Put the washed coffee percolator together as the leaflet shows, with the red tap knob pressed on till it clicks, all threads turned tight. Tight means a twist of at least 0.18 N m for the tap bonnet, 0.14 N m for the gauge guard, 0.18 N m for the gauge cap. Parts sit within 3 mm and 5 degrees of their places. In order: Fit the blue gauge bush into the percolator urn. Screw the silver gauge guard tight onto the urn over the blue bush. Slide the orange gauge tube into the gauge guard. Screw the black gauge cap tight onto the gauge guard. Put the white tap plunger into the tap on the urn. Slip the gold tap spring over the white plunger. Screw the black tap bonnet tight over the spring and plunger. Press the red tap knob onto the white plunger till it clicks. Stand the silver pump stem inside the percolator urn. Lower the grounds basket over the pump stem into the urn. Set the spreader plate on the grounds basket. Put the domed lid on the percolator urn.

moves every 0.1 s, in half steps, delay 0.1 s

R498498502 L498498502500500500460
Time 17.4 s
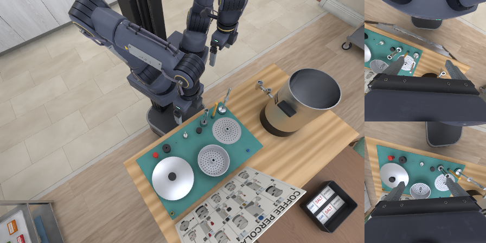C565 R501652329500600500560500580110e435580369 L534642390500600500560500580110e533576468

R496498502500502500500 L510498507500498500460
R490498503500506500500 L531496516500494498460
R484496503500510500500 L558494531498490498500
R478494503500512500500 L583490543498486496500
R472494502500516500500 L603488550498482496460
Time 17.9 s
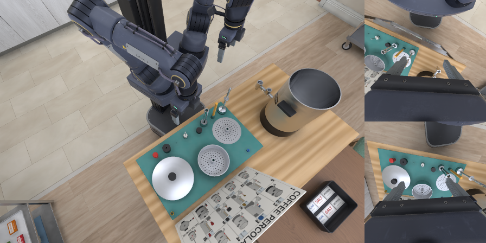C565 R498651329500600500565500576110e434580371 L544641394501600499556500583090e534577471

R466494500500522500500 L613486553500480494460
R460494498500526500500 L618486557500478494465
R454492499498528500500 L620486559498478494500
R450490501498532500500 L618486557498480494500
R446490499500534500500 L620486557500478494500
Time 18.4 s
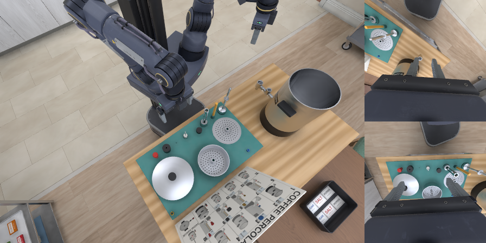C565 R488650329500600500580500560110e429580378 L575638408505600498539499592034e537578479

R448492499500532500500 L617486555500478494500
R450492499500532502500 L619486555498480494500
R458492500500528502500 L617488555498480494500
R462494498500524500500 L620488557500478494500
R468494498500518500500 L613488553500480494500
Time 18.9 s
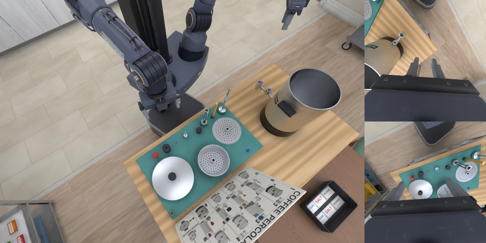C565 R476648328500600500593500536110e425580387 L605635422509600498522500598034e541579476

R474494500500516500500 L603488548498482494500
R480496501500512500500 L582490539498486494500
R486498501500508500500 L554492525500490496500
R488498501 L529494512
L508498506500498498500
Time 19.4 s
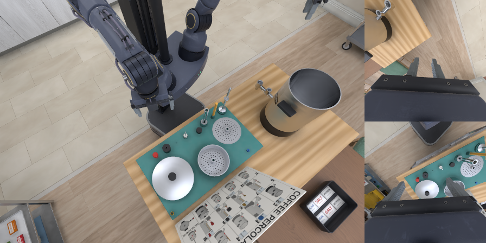C565 R470647328500600500597500523110e424581391 L630632434513599499506500600034e551582467

hold
hold
L498498500
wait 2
R498498502
L496496502
hold
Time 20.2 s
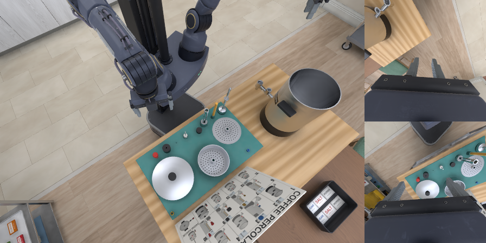C565 R470647328500600500597500523110e424581392 L631632434514599499506500600034e552583467

hold
hold
B500498496
B500494487
B501489475
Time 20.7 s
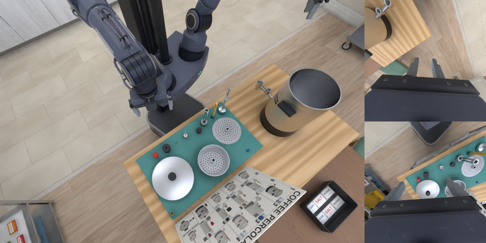C565 R469646328500600500598500522110e424581392 L631632432514599499506500600034e552583466

L496498496 B501483462
B500478451
B500474443
B501471435
B500468427
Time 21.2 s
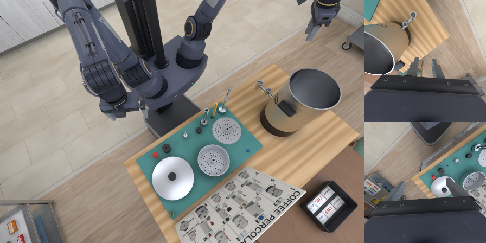C565 R443646322500600500600500505110e411581392 L620632397513599497524500597034e549583446

B500467425
B500466424
B500467426
B500469429
B500471434
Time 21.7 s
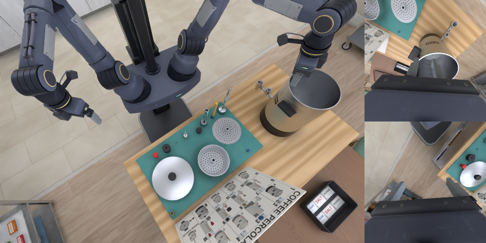C565 R400647321500600500597500477110e390581398 L591632344512599493550500587034e537583412

B500475443
B501479452
B501484464
B500489477
B500495489
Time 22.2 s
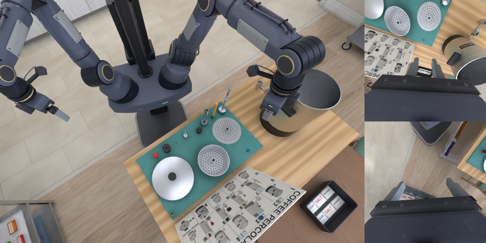C565 R372647328500600500591500459110e375581406 L565632315511599491565500576034e523583390

hold
hold
hold
hold
L502500500
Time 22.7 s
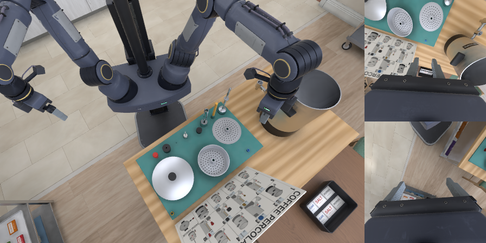C565 R371647328500600500591500458110e374581406 L563632313511599491565500576034e521583388

L506512498498500498500
L512554493496500496500
L516598491496500494500
L519626489496500494500
L519632489496500494500
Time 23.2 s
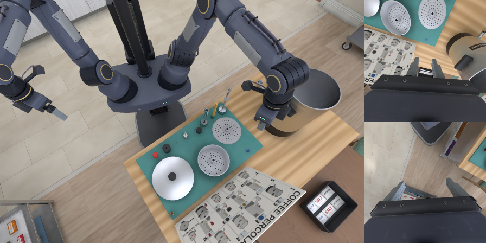C565 R371647328500600500591500458110e374581406 L566647311514598489565500576034e522583387

L519632489494502494500
L519632489494502494500
L519634489494500494500
L517628489
L512614491496500496500
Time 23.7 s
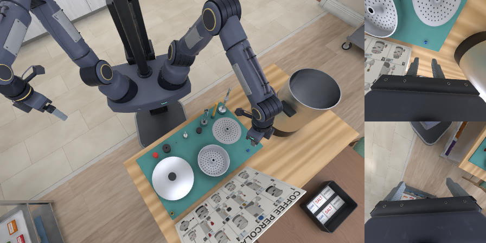C565 R371647328500600500591500458110e374581406 L572683308518597485566500575034e526588378

L506600496
L502572500
L500552502
L500526500
hold
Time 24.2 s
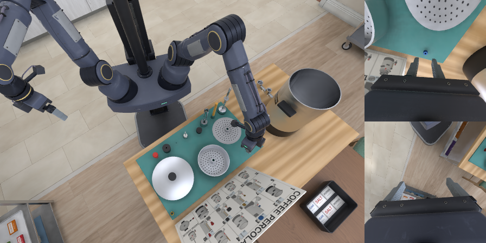C565 R371647328500600500591500458110e374581406 L573705306519597483566500575034e530597367

hold
hold
L498516502
L500532502
L500536502
L500530502
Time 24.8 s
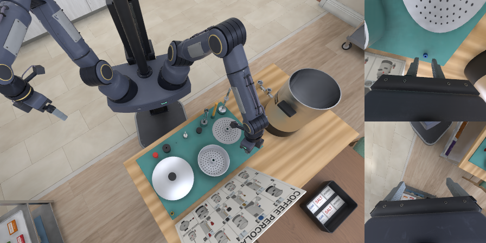C565 R371647328500600500591500458110e374581406 L573709306519597483566500575034e531599364

L498518502
hold
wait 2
L500498502500500500476
hold
hold
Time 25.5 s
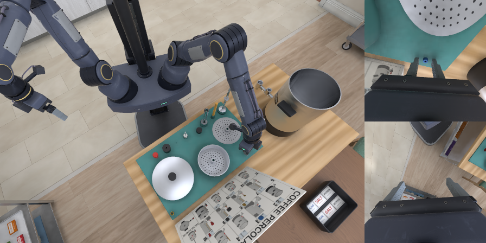C565 R371647328500600500591500458110e374581406 L573713306519597483566500575034e531601362

hold
hold
hold
hold
L500500502498500500496
hold
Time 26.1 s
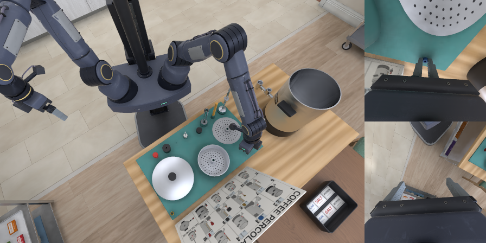C565 R371647328500600500591500458110e374581406 L573713306519597483566500575013e531601363

hold
L498500502
L498486502
L500464502
L500432506
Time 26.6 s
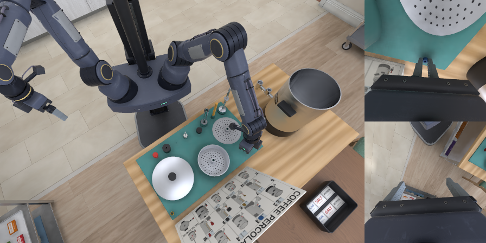C565 R371647328500600500591500458110e374581406 L573712306519597482566501575013e531600363

L497402510
L482394535
L466414576
L454434605
L447446619
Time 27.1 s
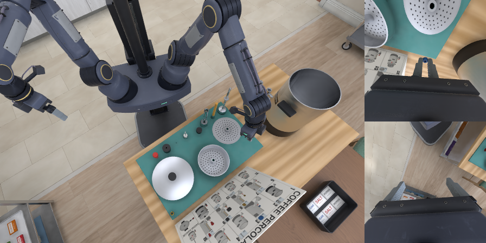C565 R371647328500600500591500458110e374581406 L570690314519596482566501575013e526587380

L451456627
L462460630502500500500
L489464627
L525466625
L565472612
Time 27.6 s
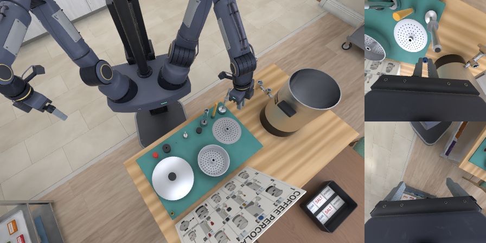C565 R371647328500600500591500458110e374581406 L561676351520596482566501575013e522580420

L597482588
L618490567
L630494559
L621508549
L607528542
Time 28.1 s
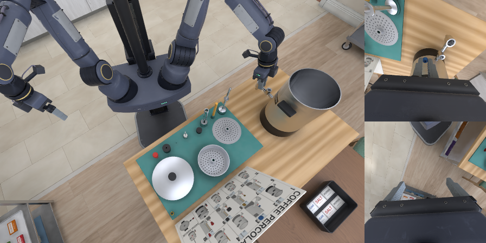C565 R371647328500600500591500458110e374581406 L589673372519597482566501575013e521581426

L580544529
L541550516
L512536507
L500516504
hold
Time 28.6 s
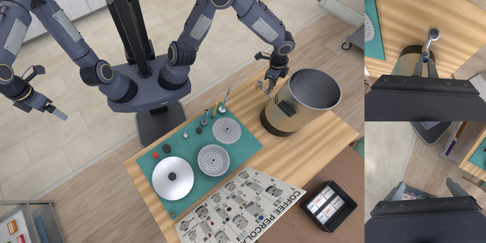C565 R371647328500600500591500458110e374581406 L603683377520597483566500575013e528582401

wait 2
L498498500
hold
L498500500
L500504500
L500508502
L500508502
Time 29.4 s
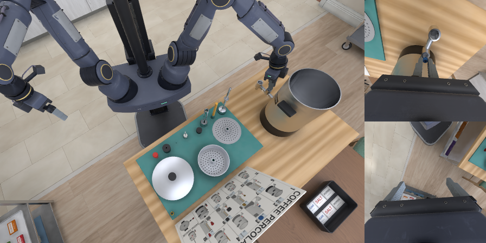C565 R371647328500600500591500458110e374581406 L603684377520596482566500575013e528583400

L498508502
L498508502
L498508500
L500508500
L500508502
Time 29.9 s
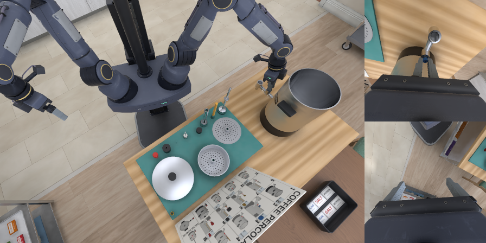C565 R371647328500600500591500458110e374581406 L603686377520596482566500575013e529583399

L498506502
L498504500
hold
hold
hold
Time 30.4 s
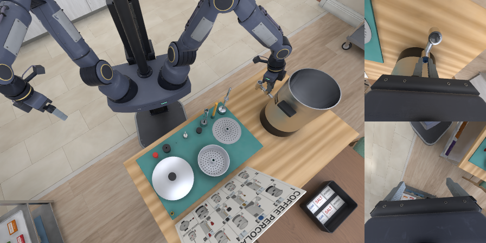C565 R371647328500600500591500458110e374581406 L603688377520596482566500575013e530584398

L500498502500500500511
hold
hold
hold
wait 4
L498476500500500500517
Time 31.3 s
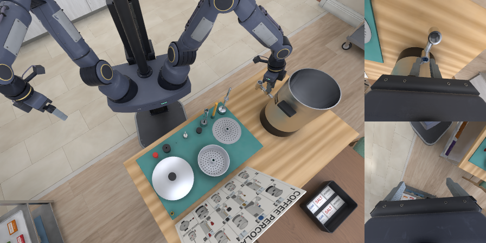C565 R371647328500600500591500458110e374581406 L603688377519597483566500575024e530584398

L492452498500498500500
L465440488500484502500
L439440478502468506500
L428444474502462508500
L426448474502460508500e496506608
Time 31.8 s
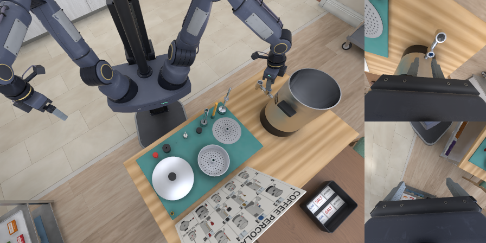C565 R371647328500600500591500458110e374581406 L598678375520597484559501580032e523580410

L424448472502458508500e503512586
L414442469504450508500
L397438460505442510500
L381444455503436512500
L375460453501434512500
